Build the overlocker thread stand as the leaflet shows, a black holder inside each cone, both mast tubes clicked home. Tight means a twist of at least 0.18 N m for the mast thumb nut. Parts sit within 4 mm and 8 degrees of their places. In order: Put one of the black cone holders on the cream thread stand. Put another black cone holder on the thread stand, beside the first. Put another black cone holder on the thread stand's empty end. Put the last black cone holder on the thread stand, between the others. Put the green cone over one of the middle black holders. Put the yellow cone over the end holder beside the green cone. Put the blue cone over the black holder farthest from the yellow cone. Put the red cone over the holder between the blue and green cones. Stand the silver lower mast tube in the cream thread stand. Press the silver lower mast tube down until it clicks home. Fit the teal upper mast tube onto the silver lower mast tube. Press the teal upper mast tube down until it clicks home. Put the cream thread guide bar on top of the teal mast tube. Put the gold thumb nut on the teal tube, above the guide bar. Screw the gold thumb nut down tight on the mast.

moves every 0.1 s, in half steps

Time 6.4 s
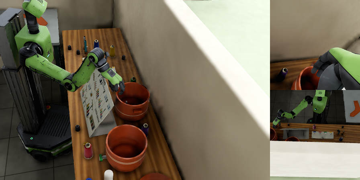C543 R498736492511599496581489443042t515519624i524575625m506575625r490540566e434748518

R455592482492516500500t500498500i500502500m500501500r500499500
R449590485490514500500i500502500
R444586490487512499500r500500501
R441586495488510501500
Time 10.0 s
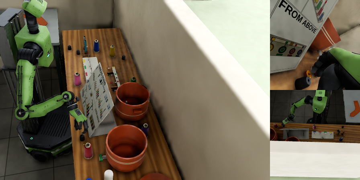C543 R447813481495591458582479446044t515517624i524576625m506576625r490540567e361798497

R519500467500508500500
hold
hold
hold
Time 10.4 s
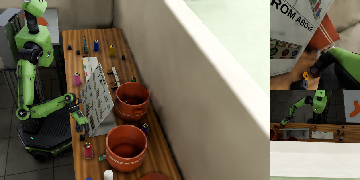C543 R449813477494591458580479443044t515517624i524576625m506576625r490540567e363798497

R500516498500496498500
R500532498500490498500
R498536500500488500500
R498534500500490500500t500504500i500496500m500496500
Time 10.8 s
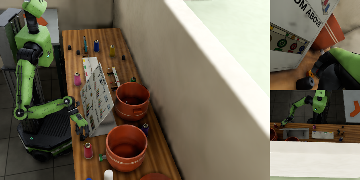C543 R449819476497590457583478449044t515517624i524576625m506576625r490540567e359798497

R500530500500492500500t500505500i500495500
R500524500500494500500t500505500m500496500
R500514502t500504500i500496500m500496500
R500504502t500503500i500496500m500496500
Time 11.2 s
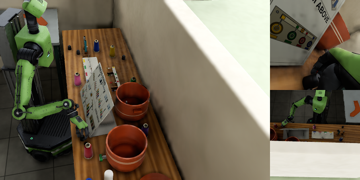C543 R449823476499591458585479452032t515523624i524570625m506570625r490540567e356798497

Rt500503500i500496500m500496500
Rt500503500i500496500m500496500
Rt500503500i500496500m500496500
Rt500499500i500495500m500496500
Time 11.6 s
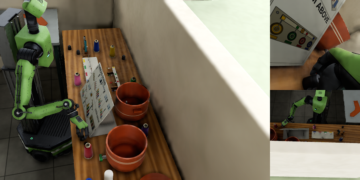C543 R449823476499591458585479452026t515525624i524566626m506566625r490540567e356798498

R500500500500500500500t500503500i500499500m500499500r500500499
Rt501510498i499497499m500498499r500500498
Rt501518496i499495498m500495498r500500497
Rt501517495i499493497m500493497r500500497
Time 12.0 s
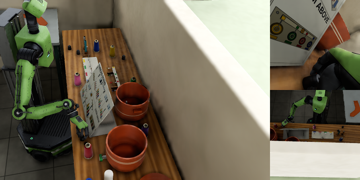C543 R449823476499591458585479452023t515527624i524566625m506566625r490540564e356798498

Rt501517495i499490497m500491497r500500497
Rt501511497i499492498m500494498r500500497
Rr500500497
Rr500500497
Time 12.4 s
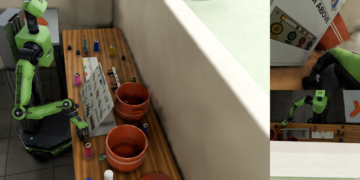C543 R449823476499591458585479452023t515527624i524566625m506565625r490540561e356798498

R500494500r500501497e498492498
R500482500e498480498
R500468500e498468498
R500458500r500501498e500460498
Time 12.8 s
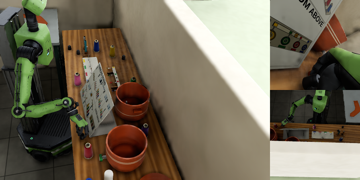C543 R449818476499591458585479452023t516527624i524565625m506565625r490541558e356794498

R500450500e500456498
R500444500e501452496
R500450500e500454498
R498454500e500456498
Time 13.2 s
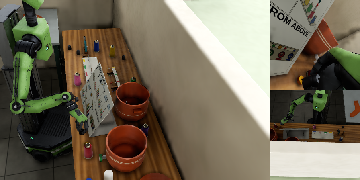C543 R449807476499590457585478452023t516527624i524565625m506565625r490542556e357784497

R498454500e500456498
R500456498e500456498
R500456498e500456498
R500454500e500456498
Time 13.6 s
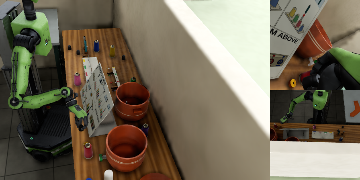C543 R449797476499590457585478451023t516527624i524565625m506565625r490542556e357774497

R500454500e500456498
R500456500e500456500
R500456500e498456498
R500458500e498456500
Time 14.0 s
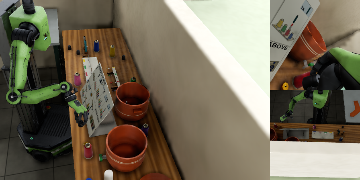C543 R449787476499590457585478452023t516527624i524565625m506565625r490542556e357764497

R500466500e496458501
R500478498e496470501
R500490500
R500498500
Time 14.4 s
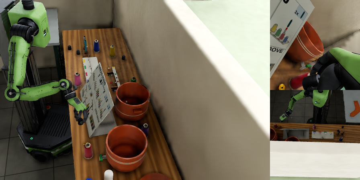C543 R449783476499591458585479452023t516527624i524565625m506565625r490542556e356758498

hold
hold
hold
R509458502497502497500
R517418502493506495500
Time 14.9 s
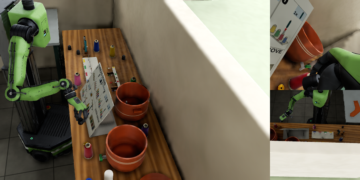C543 R450780476499590457584477451023t516527624i524565625m506565625r490542556e358758497

R515404505492506494500
R510406508492506492500
R501408514493502485500
R495412522489496480500
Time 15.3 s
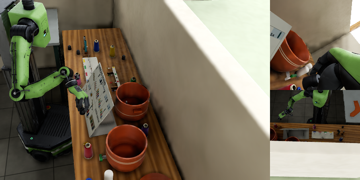C543 R452759478505587452580468450023t516527624i524565625m506565625r490542556e365754494

R490436529489488480500
R489462533490482484500
R495484524496486491500i499494499r500501500
R500496508499494496500
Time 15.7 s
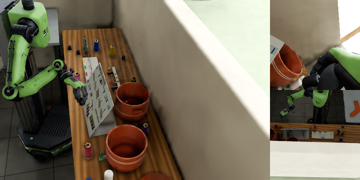C543 R451749484520583447580455460023t516527624i524566625m506565625r490542556e360747488

R502502502
Ri499493498
hold
B500500505
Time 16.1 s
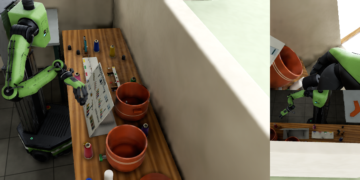C543 R451749484521583448580455461023t516527624i524565625m506565625r490543556e359747488

B500500513
B500500523
B500500532
B500500541
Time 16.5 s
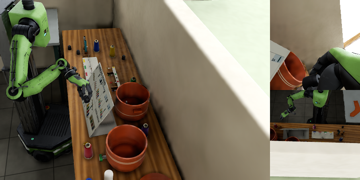C543 R458749491524583449583455466023t516527624i524565625m506565625r490543556e366747489

R500500502 B500500548
B500500555
R502498502 B500500561
B500500567
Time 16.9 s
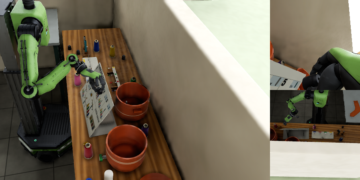C543 R475749511532583454587455480023t516527624i524565625m506565625r490543556e385747494

R500500502 B500500572
B500500576
B500500578
R500500502 B500500580
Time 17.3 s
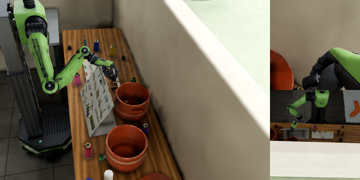C543 R493749542542583462589455500023t516527624i524565625m506565625r490543556e408747505

B500500581
B500500580
B500500579
B500500576
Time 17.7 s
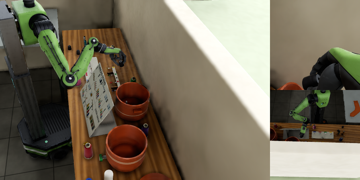C543 R503749580549583474587455522023t516527624i524565625m506565625r490543556e430748523

B500500572
B500500567
B500500561
B500500555
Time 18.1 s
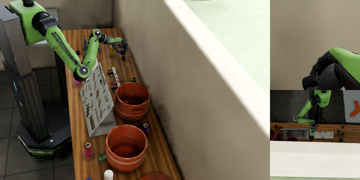C543 R504749613554583484580455540023t516527624i524565625m506565625r490543556e445748542

R500500498 B500500548
B500500541
B500500532
B500500523
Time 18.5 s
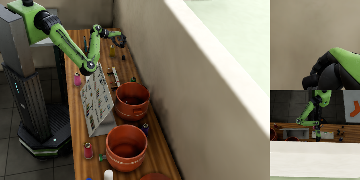C543 R501749632556583491574455550023t516527624i524565625m506565625r490543556e452747555

R500500498 B500500513
R499500496 B500500505
hold
hold
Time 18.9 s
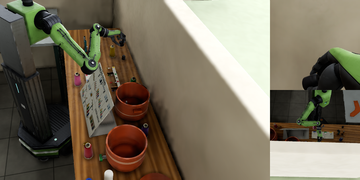C543 R500749636556583493573455552023t516527624i524565625m506565625r490543556e453747557

hold
R497502503500498500500
R479508507499486496500
R461516511499472494500
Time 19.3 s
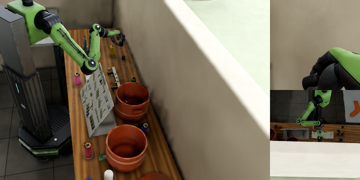C543 R500750636556582494572455553023t516527624i524565625m506565625r490543556e452745555

R449528511497466497500
R445538512494466501500t500512497
R443546511493466506500t500514497i499492498m500494498
R443552509491466506500t500516496m500493498
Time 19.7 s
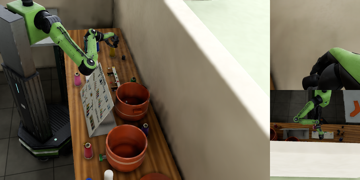C543 R487757639557582507554457573023t515527624i524565625m506565625r490543556e452737544

R443554503490466509500t501517495m500493497
R442556497488468509500i499491497
R439560491486468509500
R438562487486468509500
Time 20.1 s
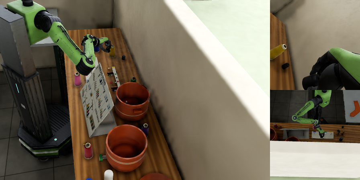C543 R474770639550586512536467587022t515527624i524565625m506564625r490543556e449732538

R436564482486468509500
R433568476488468509500
R434570470489472507500
R435570468491478504500
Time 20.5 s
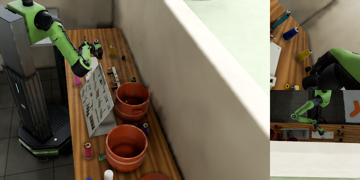C543 R459785635542590514516477596022t515527624i524565625m506564625r490543556e442733532

R440566469494486501500
R445560475498496500500
R452552488500508502500t501511497i499494499m499495499
R461540499503514503500
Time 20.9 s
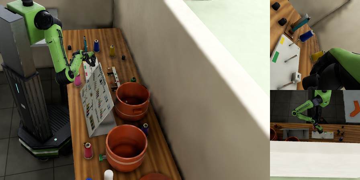C543 R447798630541590514513479597023t515527624i524565625m506564625r490543556e416749527

R478522503500510502500
R494506501m500495498
hold
hold
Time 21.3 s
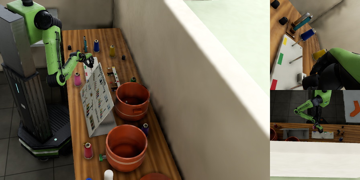C543 R444801630541591512517479596023t515527624i524565626m506564625r490543556e406755529

R498504500500504502500
R497510503501508504500
R499516504
R500524502500504500500
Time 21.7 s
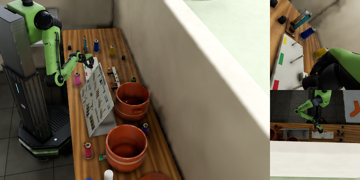C543 R444803631539591511521479596023t515527624i524565626m506564625r490543556e403757531

R500532500
R498538500500502500500
R500544500
R500544498500502500500t501513497i499492498m500494498
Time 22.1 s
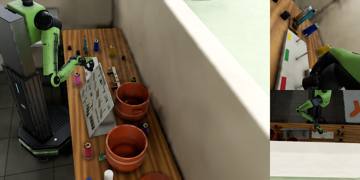C543 R444811631540591511522479595023t516527624i524565626m506565625r490543556e396761534

R498538498500502500500t501515496
R498532498t501513497
R500522500500502500500t501514496i498491497m500493497
R500514500t501516496i498490497m500492497
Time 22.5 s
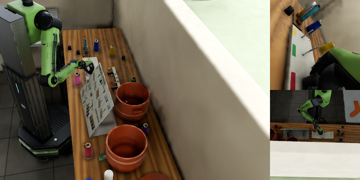C543 R444818631540591510524479595023t515528624i524565626m506565625r490543556e391764537

Rt501513497i499492498m500493498
R500502498t501511497i499493498m500495498
hold
hold
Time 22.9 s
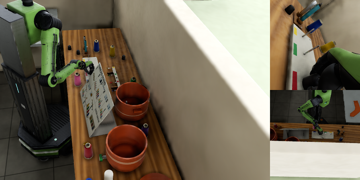C543 R444819631540591510524479595023t515528624i524566626m506565625r490543556e391764537

Rt501509498i499494498m500495498
R500502500t500503500i500498500m500498500
Rt500499500i500501500m500501500
R498496500t500499500
R500476500t500498500i500502500m500502500
R507454503500500500500t500497500i500503500m500503500
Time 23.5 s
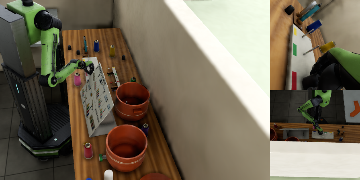C543 R444817631540591510524479595027t515526624i524568626m506567626r490543556e392763537

R531446511498504498500t500492500i500508500m500508500r500499502
R558454522495508497500m500508500r500499505
R577478532495514495500r500499505
R585500542497516495500r500499506
